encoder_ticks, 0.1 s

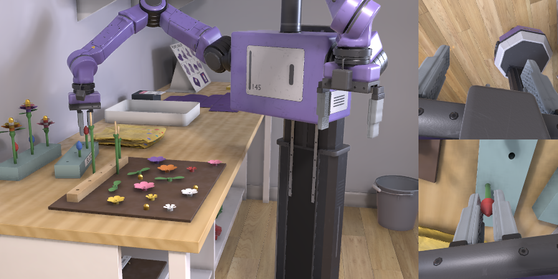R joints 159 56 -6 100 101 70 -73, 448 -489 98, -1 -2 -100, 87 -50 0, 17. L joints 155 -13 -36 103 49 -78 -21, 455 402 254, 0 0 -100, 0 -100 0, 94. Torso joints 712. Base. Camera 1353 845 484, -72 -64 -26, -67 74 0
3859,2683,1980,3182,3194,2842,1216,17,3811,1901,1633,3218,2605,1166,1815,94,712,0,0,2048

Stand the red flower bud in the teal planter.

3824,2695,1992,3178,3186,2818,1232,14,3811,1901,1633,3218,2605,1166,1815,94,712,0,0,2048
